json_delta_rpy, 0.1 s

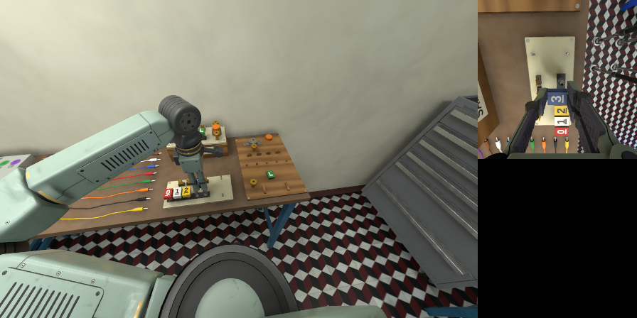R 556 81 82, 1 0 -100, -100 -1 -1, 33. Base. Head -7 47. Camera 235 -9 516, 68 -8 -73, -12 -99 0

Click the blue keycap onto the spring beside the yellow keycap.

{"arm": {"position": {"x": -2.5, "y": 3.8, "z": -0.9}, "rotation": {"roll": -0.1, "pitch": 0.2, "yaw": 0.6}, "grip": 0.19}}
